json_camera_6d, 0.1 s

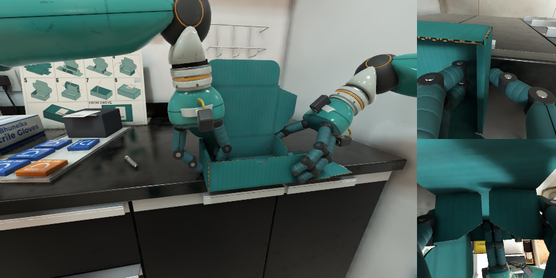R 156 35 351, -73 68 13, 15 34 -93, 107, tips 0 -63 145, 12 61 148, -12 62 147. L -8 50 321, 10 89 45, -98 17 -11, 3, tips 0 10 144, 12 -10 145, -12 -10 146. Base. Head -3 20. Camera 180, 0 -94 -34
{"right": {"position": [0.156, 0.035, 0.351], "rotation": [0.671, 0.655, 0.346, 0.150, 0.338, -0.929], "gripper": 0.107, "thumb": [0.000, -0.063, 0.145], "index": [0.012, 0.061, 0.148], "middle": [-0.012, 0.062, 0.147]}, "left": {"position": [-0.008, 0.050, 0.321], "rotation": [0.179, 0.428, -0.886, -0.978, 0.172, -0.114], "gripper": 0.003, "thumb": [0.000, 0.010, 0.144], "index": [0.012, -0.010, 0.145], "middle": [-0.012, -0.010, 0.146]}, "base": [0.000, 0.000, 0.000], "head": [-0.058, 0.351]}

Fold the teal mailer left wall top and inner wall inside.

{"right": {"position": [0.156, 0.036, 0.351], "rotation": [0.671, 0.654, 0.348, 0.151, 0.338, -0.929], "gripper": 0.092, "thumb": [0.000, -0.036, 0.146], "index": [0.012, 0.035, 0.150], "middle": [-0.012, 0.040, 0.149]}, "left": {"position": [-0.004, 0.047, 0.321], "rotation": [0.176, 0.426, -0.888, -0.982, 0.139, -0.128], "gripper": 0.004, "thumb": [0.000, 0.010, 0.144], "index": [0.012, -0.012, 0.145], "middle": [-0.012, -0.012, 0.146]}, "base": [0.000, 0.000, 0.000], "head": [-0.058, 0.351]}
